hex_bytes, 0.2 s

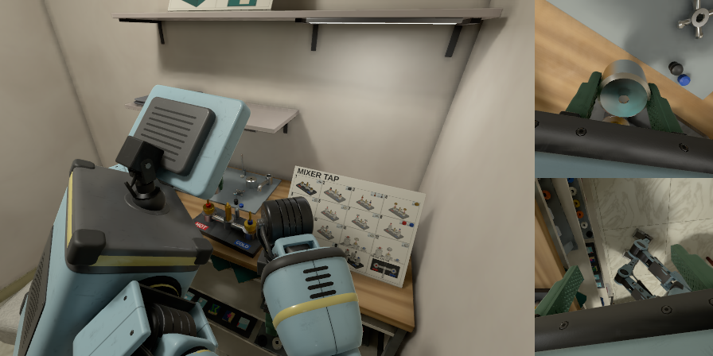R 33 469 313, 0 100 0, -30 0 -95, 110. L -222 582 917, 1 100 1, 100 -1 -9, 54. Base. Camera 687, 1 51 86, 100 -1 0

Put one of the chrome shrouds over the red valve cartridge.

80080080080080080000065A8176678008008008D5800800800
